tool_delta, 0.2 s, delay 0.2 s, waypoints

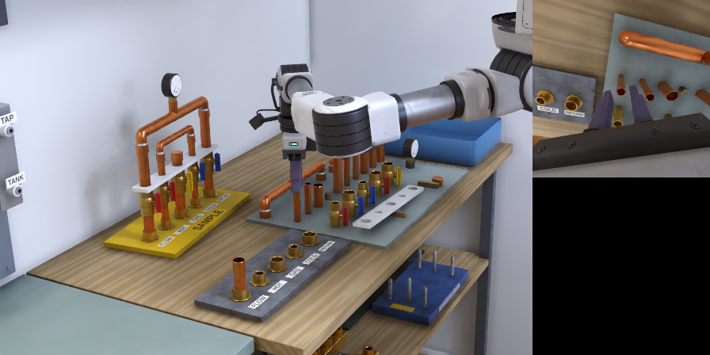R 40 661 1756, 0 100 0, 10 0 100, 27. Base. Camera 756, -1 34 94, 100 4 0

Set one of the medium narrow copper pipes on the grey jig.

R500500540501500499500 B500500500
